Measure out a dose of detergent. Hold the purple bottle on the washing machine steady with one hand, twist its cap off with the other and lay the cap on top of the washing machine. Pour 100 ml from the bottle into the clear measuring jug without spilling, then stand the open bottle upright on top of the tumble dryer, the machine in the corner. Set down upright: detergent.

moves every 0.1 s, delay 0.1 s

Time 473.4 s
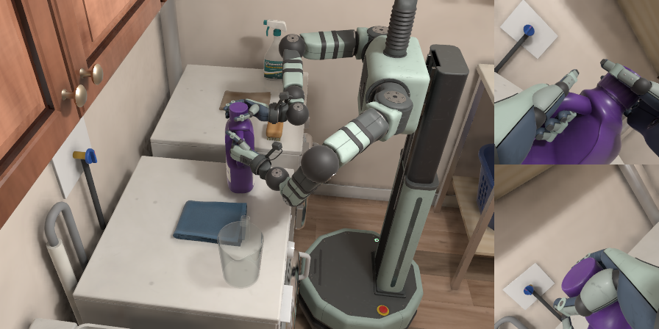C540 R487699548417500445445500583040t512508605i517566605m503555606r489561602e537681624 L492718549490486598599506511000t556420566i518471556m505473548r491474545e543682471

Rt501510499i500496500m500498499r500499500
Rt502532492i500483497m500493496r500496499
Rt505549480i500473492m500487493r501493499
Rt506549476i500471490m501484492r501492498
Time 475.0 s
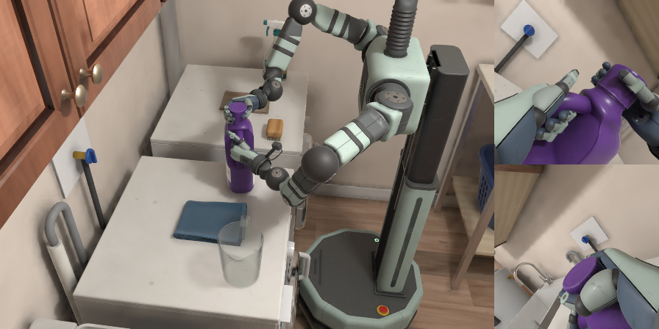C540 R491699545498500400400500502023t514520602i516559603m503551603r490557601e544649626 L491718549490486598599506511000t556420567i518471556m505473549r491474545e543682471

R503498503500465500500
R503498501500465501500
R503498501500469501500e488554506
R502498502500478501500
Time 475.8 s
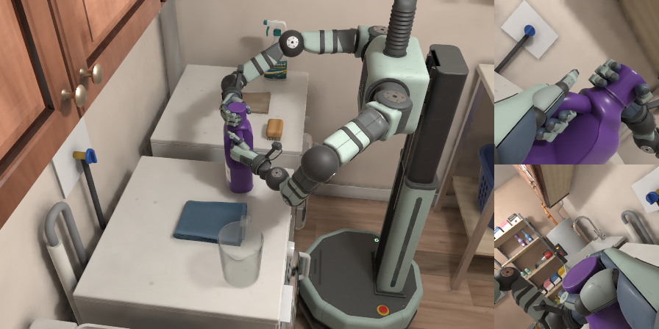C540 R496699547567500426426501433023t515519602i516559603m505551603r490556601e537679628 L491718549490486598599505511000t556420567i518471556m505473549r491474545e543682470

R500498503500489501500
R501499504500488500500
R502499504499487500500
R502499504499488500500
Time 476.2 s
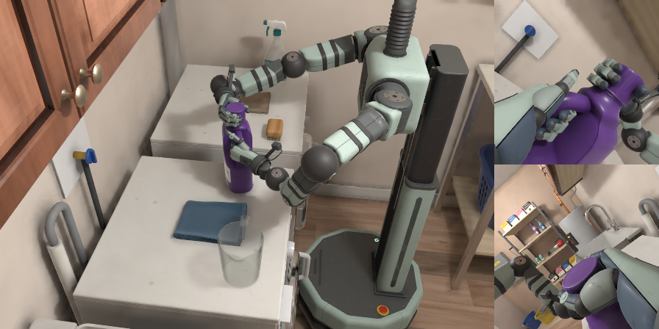C540 R495699547579501439439501421023t515519602i516559603m505551603r489556601e539695620 L491718549490485598599505511000t556420567i518470557m505473549r491474545e543682470

R503499504498491500500
R503499503498495500500
Rt500541481r501491497
R502499502499500500500
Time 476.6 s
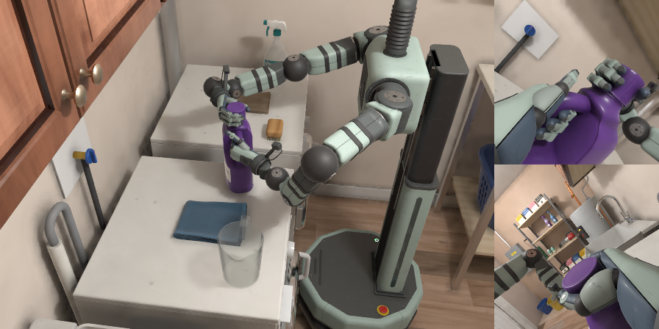C540 R496699548586500449449500414023t515519602i516559603m505551603r489556601e540695613 L491718549490485598599505511000t556420567i518470557m505473549r491474545e543682471

hold
hold
hold
Re498499509
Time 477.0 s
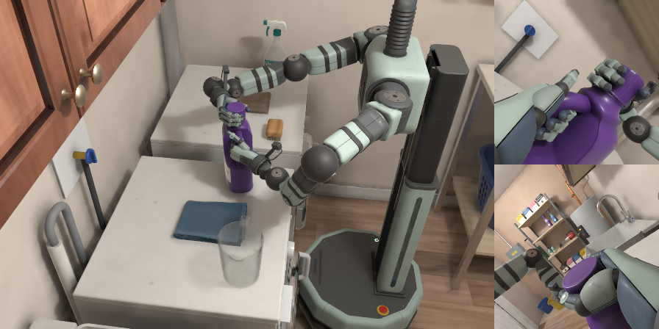C540 R496699548586500449449501414023t514519602i516559603m505551603r490556601e540694613 L491718549490485598599505511000t556420567i518470557m505473549r491474545e543682471

Re496496518
Re496494518
Re497494512
hold
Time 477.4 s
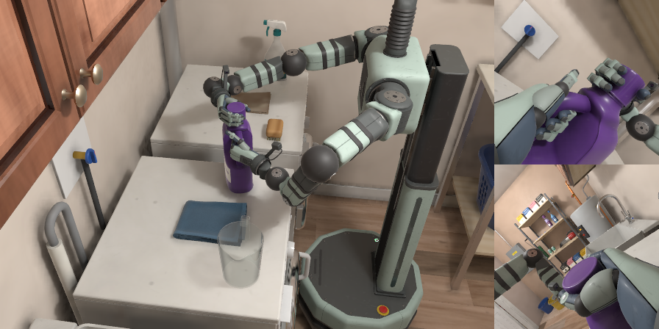C540 R496699548586500449449500414023t514519602i516559603m505551603r490556601e539693619 L491718549490486598599505511000t556420567i518470557m505473549r491474545e543682471

Re499494502
hold
Re499493495
R501499502500501501500
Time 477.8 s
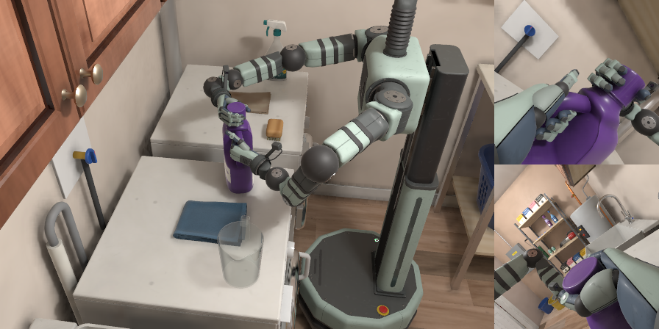C540 R496699548586500449449500414023t514519602i516559603m505551603r490556601e538690622 L491718549490486598599506511000t556420567i518470557m505473549r491474545e543682471

Re501494486
Rt499526492i501486497m499492497r501494498
R502499501t500505500i500498500m500498500r500499500e502498488
Rt500501500i500501500m501500500r500501500
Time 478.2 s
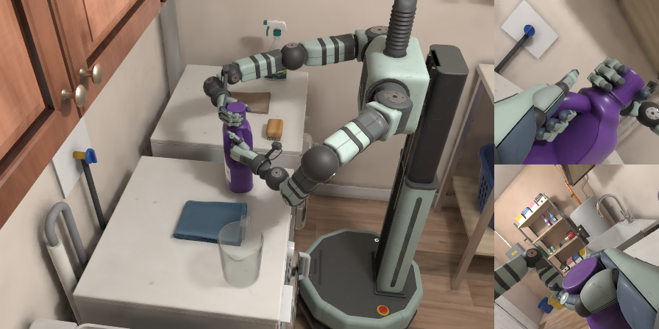C540 R496699548586500449449501414024t514518602i517559603m504551604r490556601e538687620 L491718549490486598599505511000t556420567i518470557m505473549r491474545e543682470

Rt500501500m501501500
Rr500501500
Rt499502499i499500500m500501499r500501500
Rt499500499i499503500m500504499r500504500
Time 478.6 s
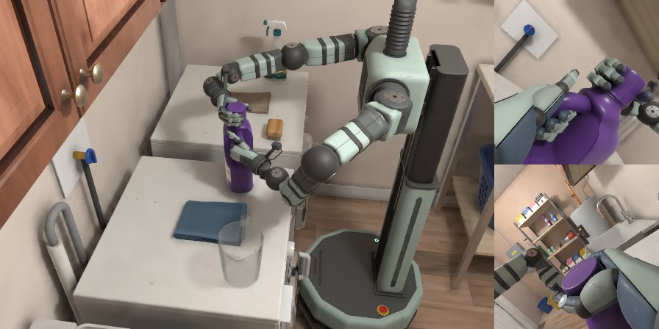C540 R496698548586500449449500414030t514514602i517561603m505553604r490558601e538687619 L491718549490486598599505511000t556420567i518470557m505473549r491474545e543682471

Rt499495501i500510502m500513500r500511500
Rt498489502i501514502m499522501r500515500
Rt498484502i501514502m499522501r500515501
Rt498482501i501513501m499516501r500513501
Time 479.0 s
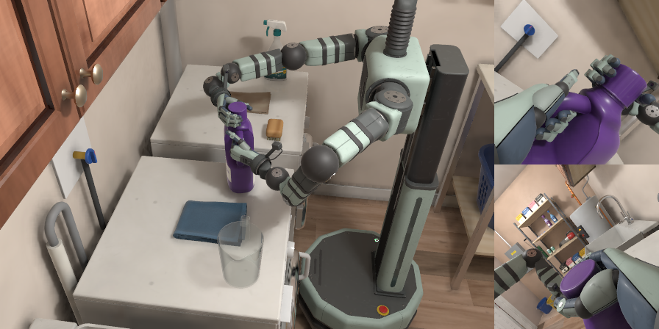C540 R496698548586500448448500414051t513507603i517573605m504569605r489570602e538687619 L492718549490485598599505511000t556420567i518471556m505473549r491474545e543682471

Rt499484499i501511500m499511500r500511500
Rt500491499i501510499m500509501r500510500
Rt501496499i500506499m500507500r500508500
Rr500505500
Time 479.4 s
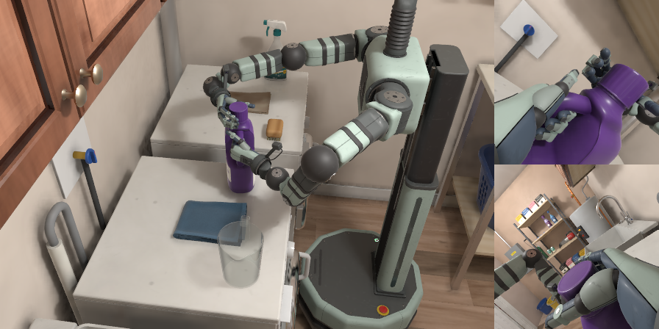C540 R496699548586500448448500414080t512489603i518588605m504585605r489585602e538687619 L492718549490486598599506511000t556420567i518471556m505473548r491474544e543682471

Rt501499500
Rt501500500i500499501m500501500
hold
Rt501502500
Rt501502501
Rt500503501
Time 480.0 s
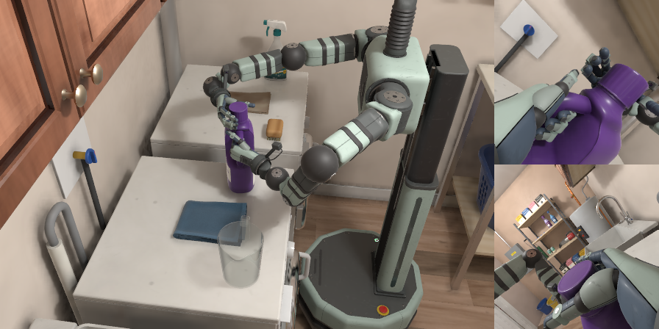C540 R496699548585500448448500415080t513487602i518587605m504588605r489588602e538687619 L492718549490486598599506511000t556420567i518471556m505473548r491474544e543682471

R504498501
R503497501500501501500t500502501
R500495503502504503500
R497491506506508507500
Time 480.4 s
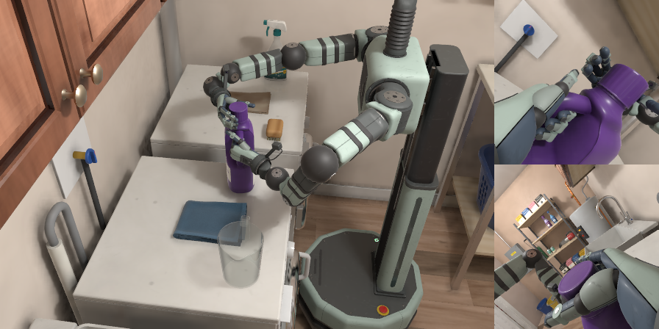C540 R496698548585500448448500415080t513490603i518588605m504588605r489588602e538687620 L492718549490486598599506511000t556420566i518471556m505473548r491474544e543682471

R494486510511514513500
R493482511515518517500
R495482508518520519500t499500500
R499483504520519519500
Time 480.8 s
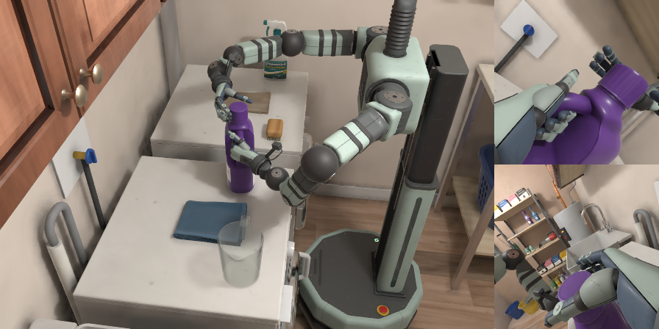C540 R492694551573521435433502426080t513491604i518588605m504588605r489588602e538680636 L492718549490486598599506511000t556420567i518471556m505473548r491475544e543682471

R503485500523517519500
R504487498524517518500
R504490497525517516500
R504493497526517514500
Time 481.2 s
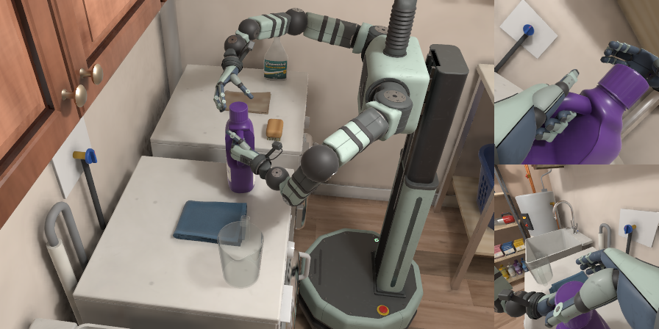C540 R491689551544559433416501446080t512491604i518588605m504588605r489588602e541666647 L492718549490486598599506511000t556420566i518471556m505473548r491475544e543682471

R504496497527516512500
R504498497528516511500
R503500496529516509500e511464450
R503500496528516508500e513471440
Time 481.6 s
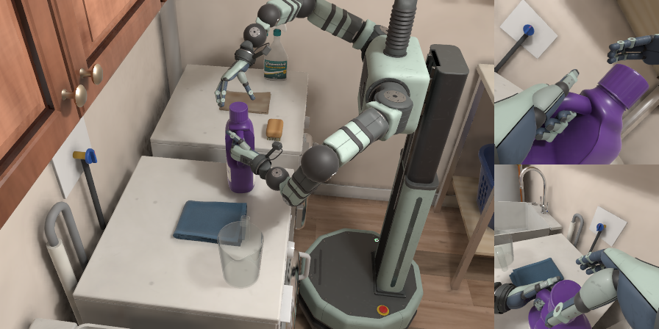C540 R491689551517587454405502468080t512491604i518588605m504588605r489588602e546647638 L492718549490486598599506511000t556420566i518471556m505473548r491475544e543682471

R502502496528516506500
R502502497525514504500
R502501498516509503500
R502500501507504501500
